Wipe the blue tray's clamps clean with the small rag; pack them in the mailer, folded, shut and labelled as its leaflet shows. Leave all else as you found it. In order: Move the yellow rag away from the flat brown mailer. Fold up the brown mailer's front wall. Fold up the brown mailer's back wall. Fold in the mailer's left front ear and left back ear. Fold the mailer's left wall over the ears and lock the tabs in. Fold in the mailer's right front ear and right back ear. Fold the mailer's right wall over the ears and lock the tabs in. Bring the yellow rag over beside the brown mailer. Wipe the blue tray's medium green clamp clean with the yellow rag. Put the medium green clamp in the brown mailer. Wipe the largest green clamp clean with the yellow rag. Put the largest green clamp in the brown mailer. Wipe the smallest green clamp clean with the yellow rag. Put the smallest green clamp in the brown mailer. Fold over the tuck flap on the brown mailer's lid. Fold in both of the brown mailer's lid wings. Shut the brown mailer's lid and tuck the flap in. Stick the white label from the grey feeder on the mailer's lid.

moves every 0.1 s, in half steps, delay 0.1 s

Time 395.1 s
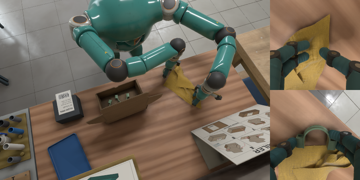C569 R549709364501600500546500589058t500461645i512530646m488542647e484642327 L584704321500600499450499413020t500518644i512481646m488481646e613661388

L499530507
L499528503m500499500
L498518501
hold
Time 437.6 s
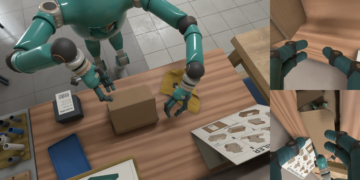C569 R478648305545586476488533594032t500475645i512524647m488524646e391637334 L549688295475577442594535506026t500522646i512479647m488479647e566660401

R538490499495490512500 L509506460511496499500
R540492500495490513500 L508506461511496499500
R551502500496492511500 L487506464509498500500
R567514501496494506500 L454508465
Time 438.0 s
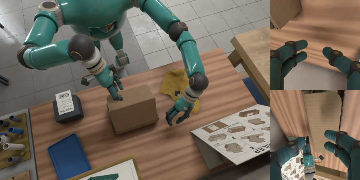C569 R489646305536590476475534591032t500475645i512524647m488524646e408631337 L550690285475583450593534511026t500522646i512479647m488479647e546654385

R567522501 L441508471502498499500
R555520502498500501500 L447504479
R531514500 L467504487
R513504500 L487502495
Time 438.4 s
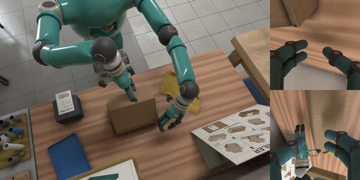C569 R501650305534591476472534590032t500475645i512524647m488524646e418631339 L539691280476584451593534512026t500522646i512479647m488479647e539654381

L497500499
hold
Rt500499500i500501500m500501500
R498510501500498500500t500493500i500507500m500507500 L497502504
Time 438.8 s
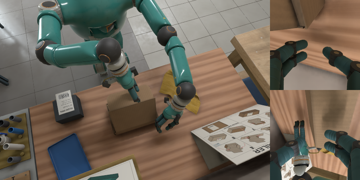C569 R502651305534591476472535590032t500475645i512524647m488524646e419631339 L537691279476584451593534512026t500522646i512479647m488479647e539654380

R499524503502496499500 L492506511500498500500
R500536504503496501500 L490512516502496499500
R501540506505498502500 L488512517
R500540504505498502500 L491508513501498502500
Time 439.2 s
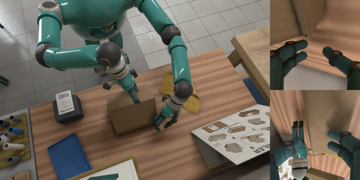C569 R502656306535591478470533589045t500468645i512531647m488530647e418634338 L536693281477584451593533514026t500522646i512479647m488479647e544656383

R500540500508498503500 L495504507
R500542500 L497502504
R501542502
R499542503497500499500
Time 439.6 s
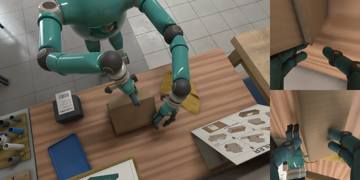C569 R502665307534592482469529591046t500468645i512531647m488531646e417639337 L535694283477584451593534515026t500522646i512479647m488479647e547658385

R499544503492500497500
R498544501484500494500
R499542503481500494500
R496542506478500491500i500499500
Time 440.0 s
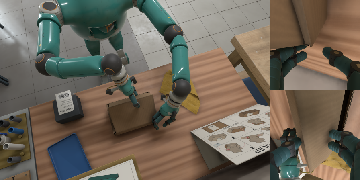C569 R502674307536590475470537588047t500468645i512532647m488531646e412645334 L535694283477584451593534515026t500522646i512479647m488479647e547658385

R495542513471500490500 Li500500499
R494540516471500490500t500501500
R494536516473500491500
R496528511481500494500i500498500 Li500499500
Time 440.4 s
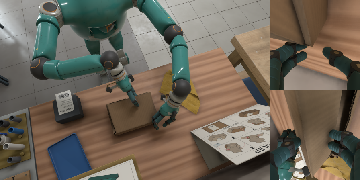C569 R501682310542580457473556578047t500467645i512532647m488531646e405650332 L535694283477584451593534515026t500522646i512480646m488479647e547658385

R500512504491500495500
R500504500
Rt500502500
R502502499501500502500
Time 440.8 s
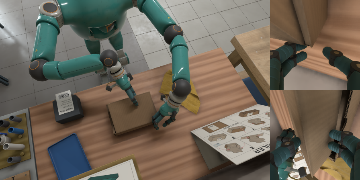C569 R501684311544576452475562575047t500467646i512532647m488531646e402653332 L535694283477584451593534515026t500522646i512479646m488479647e547658385

R500502500508500503500i500497500
R498506505519500506500t500503500
R497508508528500511500
R498510510533500513500t500504499i500496499
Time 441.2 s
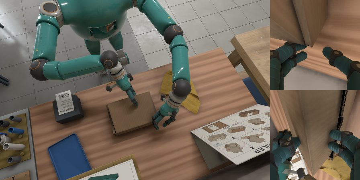C569 R500685312542581459473554580048t500466646i512533647m488531646e403653332 L535694283477584451593534515026t500522646i512479646m488479647e547658385

R498510510535500512500
R498512510535500512500t500504499i500499500
R497512508535500512500i500501500
R497514508535498512500i500502500
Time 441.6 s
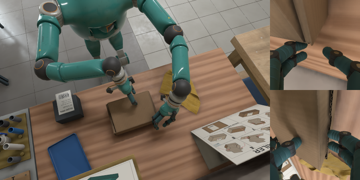C569 R500687315534592481470529591045t500468645i512529646m488531646e408652333 L535694283477584451593534515026t500522646i512479646m488479647e547658385

R497514508532498511500
R499512507529500510500
R500508504521500507500
hold
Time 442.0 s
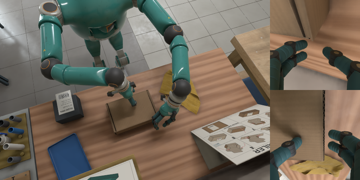C569 R499690317527596503468506595045t500468645i512531646m488531646e414653334 L535694283477584451593534515026t500522646i512479646m488479647e547658385

R499502503t500502500
hold
hold
R502504499
R500508500t500501500
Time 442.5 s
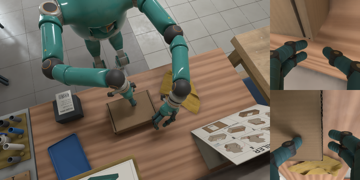C569 R499690317526596505468504595045t500469645i512531646m488531646e415653334 L535694283477584451593534515026t500522646i512479646m488479647e547658385

R500510500
R500508500
hold
Rt500500501
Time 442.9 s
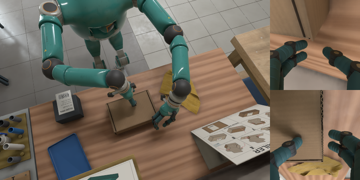C569 R499691317526596505467504594045t500469645i512531646m488531646e415654334 L535694283477584451593534515026t500522646i512479646m488479647e547658385

hold
hold
R502500499t500499500 L502498499
R502482499 L502482499
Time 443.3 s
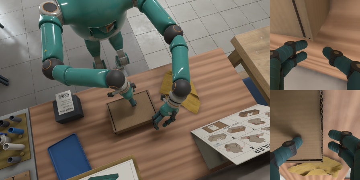C569 R499691317526596505468504595045t500469646i512531646m488531646e414654334 L535694283477584451593534515026t500522646i512479646m488479647e547658385

R500456500 L500462500
R500434500 L498446501499502498500
R500430500 L499438503498508496500
R501452502 L500452509497518490500
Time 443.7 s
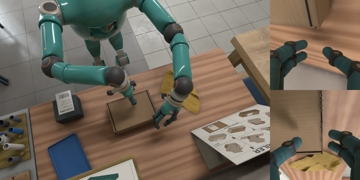C569 R499683317526596505468504595046t500468646i512531646m488531646e416649335 L535686283477584451593534514026t500522646i512479646m488479647e546654385

R500480500 L501472515497528486500
L500482518498532483500
R500498500 L499484516498532483500
L499484516497534484500
